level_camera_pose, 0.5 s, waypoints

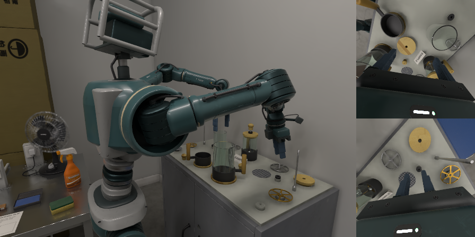R 414 354 811, 21 98 1, 3 0 -100, 30. L 213 293 1025, 0 100 -1, 68 1 73, 97. Base. Camera 487, -1 23 97, 100 2 0
R604588453521598501503500400030 L553573506500600499568501573097 B500500500

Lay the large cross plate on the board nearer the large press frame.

R614590473548585521541500409030 L556581528501600500548500588097 B501500500
